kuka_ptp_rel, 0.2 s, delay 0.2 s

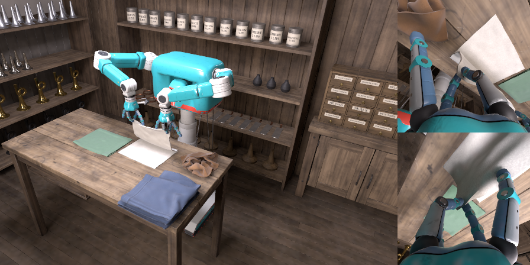R joints 94 47 -88 110 98 -76 80, 399 -124 973, -4 0 -100, 100 0 -4, 0, tips 0 -10 121, 76 0 122, 0 3 124, -75 0 122. L joints 97 47 -92 108 -78 73 78, 399 124 975, -7 0 -100, 100 1 -7, 0, tips 0 2 124, 85 0 118, 0 -11 124, -75 0 121. Torso joints 470. Base. Camera 1506 957 1774, -75 -43 -50, -51 86 3

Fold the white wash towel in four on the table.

R: PTP_REL {A1 -1.82, A2 -1.94, A3 -0.37, A4 -5.27, A5 0.78, A6 -0.38, A7 -4.06}
L: PTP_REL {A1 -1.89, A2 -2.10, A3 -0.25, A4 -5.36, A5 0.72, A6 0.36, A7 -3.86}
L: GRIP(0.4)
